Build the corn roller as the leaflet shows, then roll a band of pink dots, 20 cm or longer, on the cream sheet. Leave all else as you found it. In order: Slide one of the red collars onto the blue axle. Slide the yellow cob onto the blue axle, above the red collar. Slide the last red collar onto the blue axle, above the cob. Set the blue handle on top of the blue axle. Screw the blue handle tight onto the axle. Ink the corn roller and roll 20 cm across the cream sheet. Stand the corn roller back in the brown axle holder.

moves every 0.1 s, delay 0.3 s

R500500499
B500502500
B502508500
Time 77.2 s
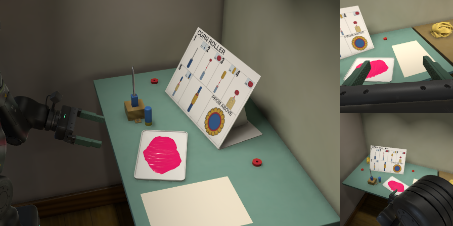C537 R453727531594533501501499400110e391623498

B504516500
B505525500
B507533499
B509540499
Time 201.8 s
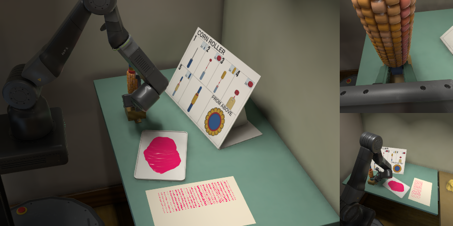C537 R470768634479557579597500525045e452646596

R501498494
R503496487
R505493479
R507490473
R508483469
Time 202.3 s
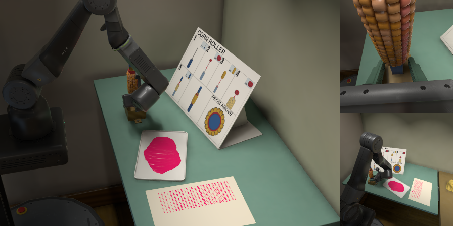C537 R470768633479557579597500525048e452646595

R508477468
R508474470
R507475474
R505480480
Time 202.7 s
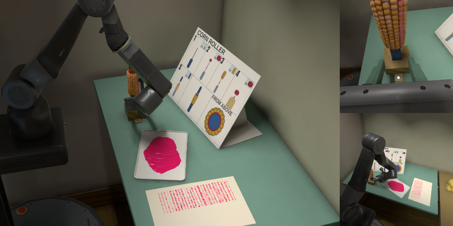C537 R473764622480557580597500525048e450644588

R502487487
R501493494
hold
hold
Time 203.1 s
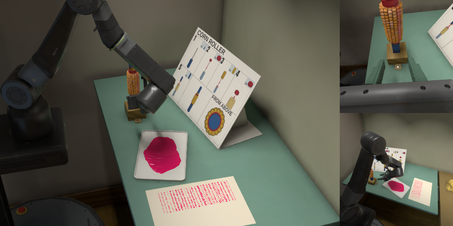C537 R476753610479557579597500525048e443639583

hold
hold
hold
R498500501
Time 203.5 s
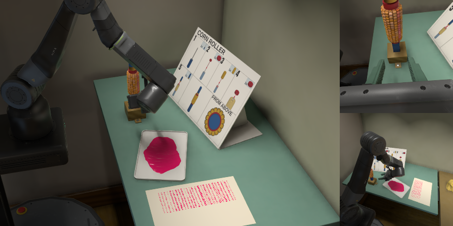C537 R477752608479557579597500525048e442639582

hold
hold
hold
hold
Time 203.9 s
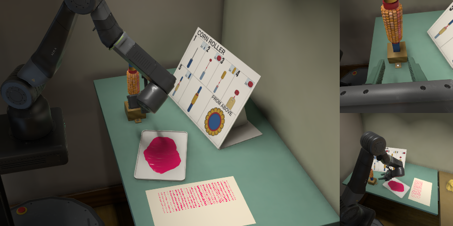C537 R477752609479557579597500525048e442639582

hold
hold
hold
hold
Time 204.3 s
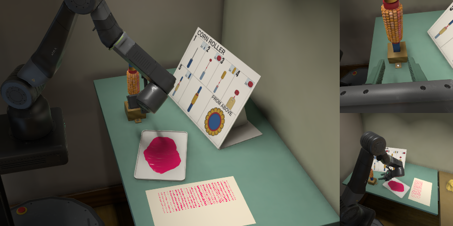C537 R476752609479557579597500525048e442639582

done
